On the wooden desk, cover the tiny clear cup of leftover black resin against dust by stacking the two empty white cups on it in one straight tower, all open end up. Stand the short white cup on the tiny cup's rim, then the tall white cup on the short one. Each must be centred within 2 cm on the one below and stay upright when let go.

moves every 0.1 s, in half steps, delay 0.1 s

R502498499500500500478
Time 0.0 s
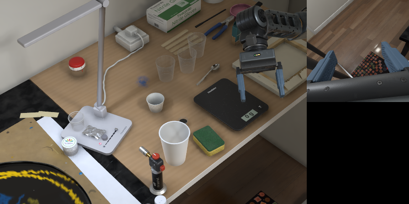C544 R561744500505550413401512501094e623754598

R492502508502506499500
R474512526507516496500
R454522544512526492500
R439532558514536490500
R429538567516542489500e511500509
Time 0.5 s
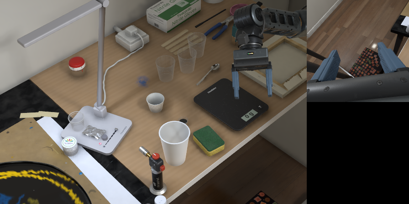C544 R553748507495555417402515515075e624754600

R429538572518544489500e504498507
R427540574519544486500e496494509
R427540574519544486500e491490511
R427540574520544488500e484488511
R428538576520544488500e480488510
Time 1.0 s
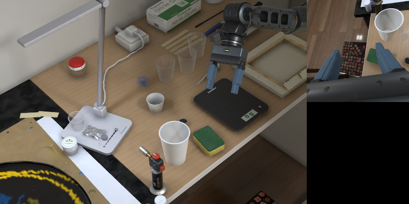C544 R533760527472569433419520555072e624753603

R430538576520544488500
R430538576520544488500
R430538576520544488500
R430538576520544488500
R437536572520544488500
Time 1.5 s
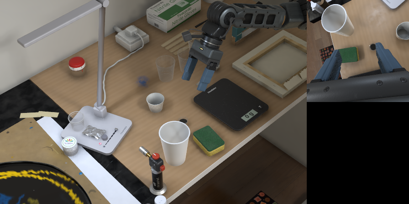C544 R513771547460583461450516585072e617748605

R445532563520544488500
R454528552518544489500
R464524543520544488500
R462534542516538489500
R451548547510528493500
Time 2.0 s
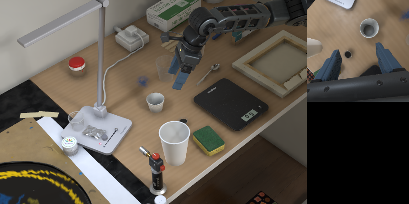C544 R500780563461592492489504599072e605743604

R450558543505520495500
R459558530503516495500
R471550516501512496500
R485536506501508496500
R494520502499506498500
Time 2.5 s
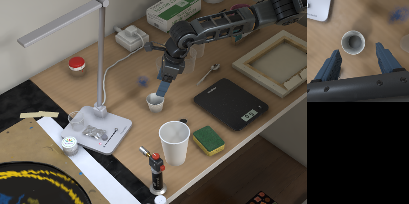C544 R489795571466594502506500600072e595738600

R498506499500502500500
hold
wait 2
R504496499
R501500498
R493512491
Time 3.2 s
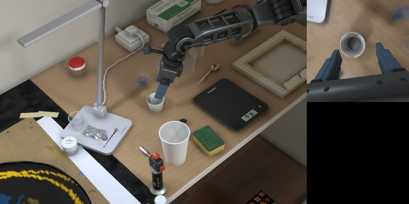C544 R488798571466594502507500600072e593738598

R486526485
R484538488
R486540494
R489530499501500502500
R494520500
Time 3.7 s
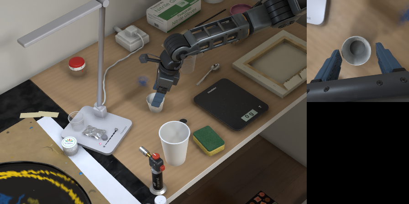C544 R484807569467594503507500600072e589736593

R498508501
hold
R502496499
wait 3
R504494499
R504492499
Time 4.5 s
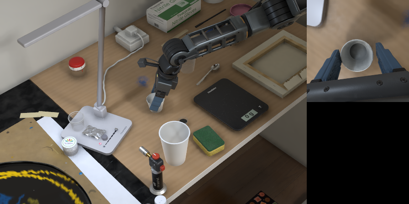C544 R483809569466594503507500600072e588736592

hold
hold
hold
R502496499500500500497
R502496499500500500496
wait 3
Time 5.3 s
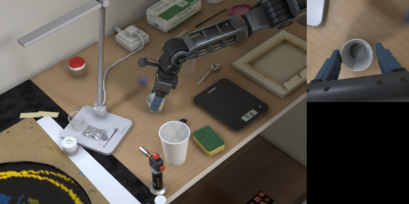C544 R483809569466594503507500600070e588736593

R502496499500500500497
hold
R502496499500500500497
hold
R502496501500500500497
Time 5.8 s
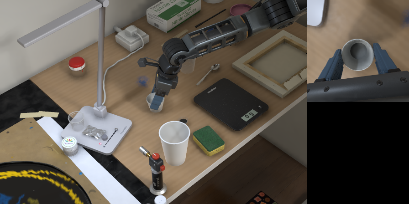C544 R483809569466594503507500600062e588736593

hold
R502496499500500500497
hold
hold
hold
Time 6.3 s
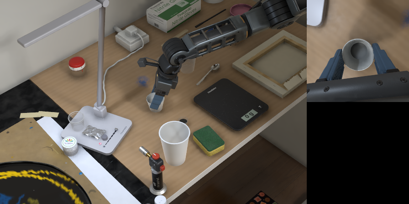C544 R483809569466594503507500600059e588736593

hold
R504472499
R509446495501498502500
R527434478501494502500
R548438457500490500500e535522513
R564458441500488500500e542534503
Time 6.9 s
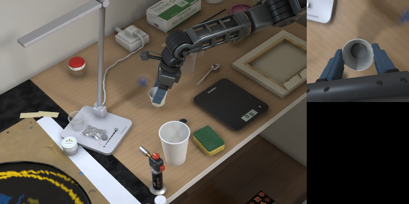C544 R487799566466594502504500600059e591737596

R574482432500486500500e546538495
R571496435499488498500e543536490
R560498446499490498500
R543498461500494500500
R530498473500496500500
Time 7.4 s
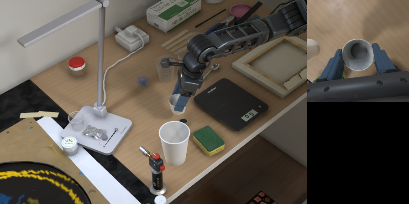C544 R504795550466594498494500600059e602746595

R515498486
hold
R502496499
hold
R504498499
R503512497e498496507
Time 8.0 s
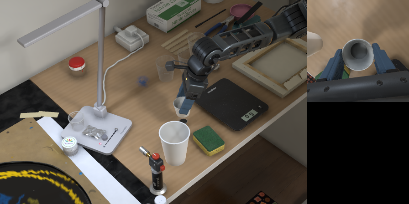C544 R506795548466594498493500600059e604748594

R505526495e496490514
R503528497e498494509
R502522499e502500499
R501514498e503504497
R502508499e501502498
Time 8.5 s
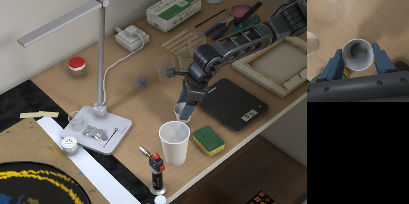C544 R507802547466594498493500600059e604747595

R502502499
hold
hold
hold
hold
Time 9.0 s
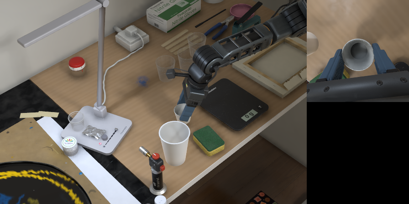C544 R507803547466594497493500600059e604747595

hold
hold
hold
hold
hold
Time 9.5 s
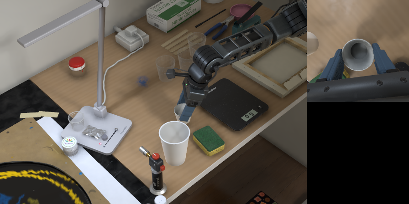C544 R507803547466594497493500600059e604747595

hold
hold
hold
hold
hold
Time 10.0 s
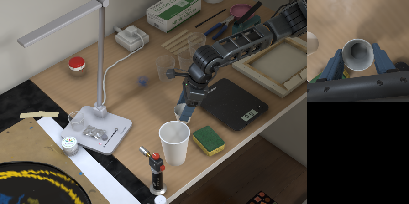C544 R507803547466594497493500600059e604747595

hold
hold
hold
hold
hold
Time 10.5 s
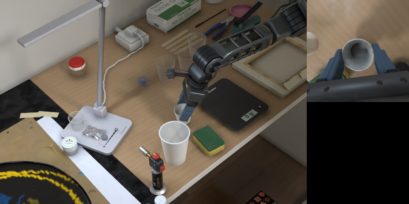C544 R507803547466594497493500600059e604747595

hold
hold
hold
hold
hold
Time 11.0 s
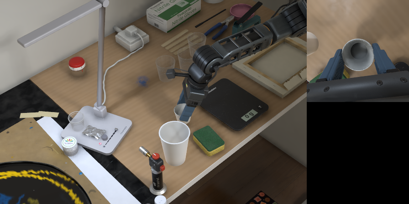C544 R507803547466594497493500600059e604747595

hold
hold
hold
R502500499500500500503
hold
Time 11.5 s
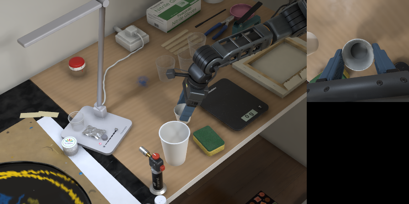C544 R507803547466594497493500600059e604747595

R502498499
hold
hold
hold
hold
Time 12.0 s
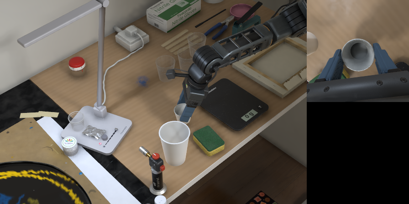C544 R507803547466594497493500600062e604747595

R502494499501500502510
R502490499
R502472499500498500500
R501448498
R502424491502496499500
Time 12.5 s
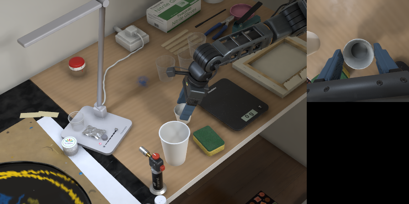C544 R507799547466594497492500600069e604747595

R502410477502492499500
R500420448504488501500
R500444419506484500500
R499470401506482500500
R498488397506482500500
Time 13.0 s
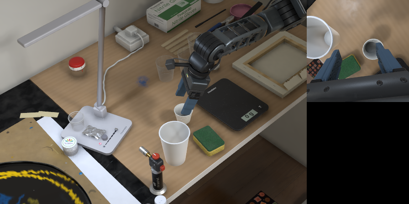C544 R506781534466594497482496598072e595741595

R500496394506482500500
R499496399505482503500
R500496409504484501500
R500496425504488501500
R501496446502492501500
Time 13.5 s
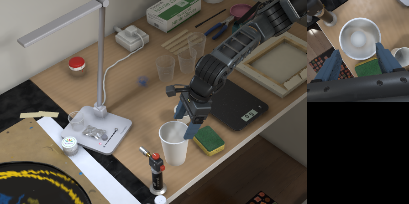C544 R506781508466594497467491594072e582735581

R502496464501494502500
R501496483
R502496493
hold
hold
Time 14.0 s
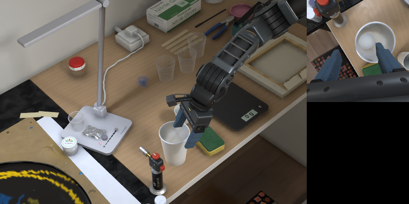C544 R506781501465594497464490593072e578733576

R496510501500500500460
R492524500500500500460
R490532501500500500460
R490530501
R492524500
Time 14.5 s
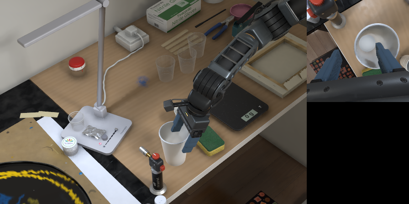C544 R503787502466594497464490593068e579733575

R496516499500500500460
R500506500500500500464
hold
hold
hold
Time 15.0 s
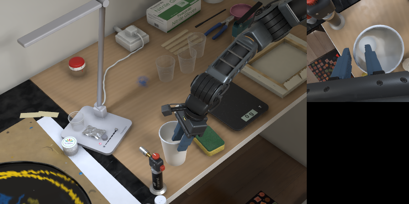C544 R502790502466594497464490593026e579734573

hold
hold
R502496499500500500497
hold
R502496499500500500497
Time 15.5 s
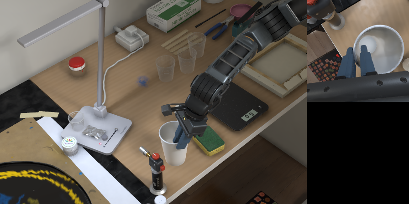C544 R502790502466594497464490593015e579734573

hold
R502496499500500500497
hold
R502496501501500502497
hold
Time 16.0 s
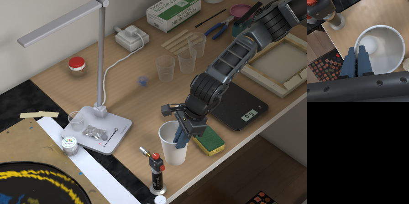C544 R502790501466594497463490593007e578733573

hold
hold
hold
hold
R504474499
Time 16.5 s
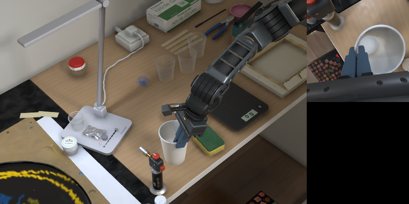C544 R502790502466594497464490593006e579734574

R504450499500502500500
R502428501500504500500
R502414506500504500500
R505408526500506500500
R511418547500508500500e488470547
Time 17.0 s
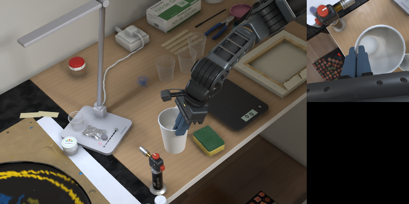C544 R502775503465594498466490593006e576730576

R514442571500512500500e499476565
R518468586500516500500e509478576
R520486594499518498500e521490577
R520492594500516500500
R516496581500512500500
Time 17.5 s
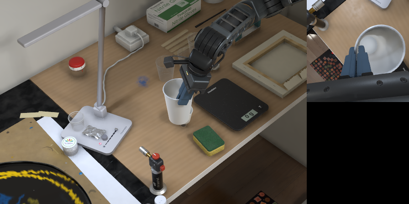C544 R506764523466594502478490597006e577724592

R514498567502510499500e526496547
R511498547502508499500e511484539
R507496531e504482530
R506496513500502500500e502490516
R504496505
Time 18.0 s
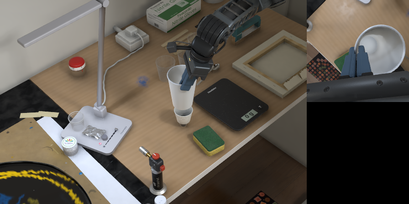C544 R508764537466594505485490598006e583723604

hold
hold
R501514498499500498500
R503528495
R503530495
